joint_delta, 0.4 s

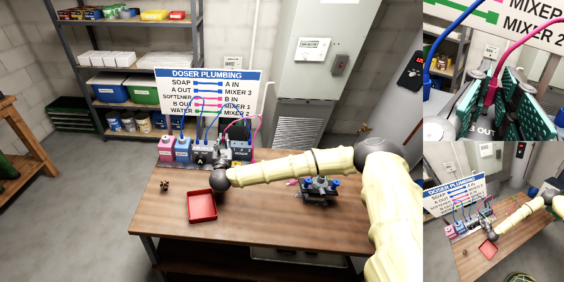R joints 79 42 70 111 -22 90 113, 846 -195 145, 96 -26 5, -26 -97 0, 15. Torso joints 731. Camera 135 -16 731, 76 -13 -63, -17 -98 0

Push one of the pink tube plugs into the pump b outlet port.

R497499498492497495505485
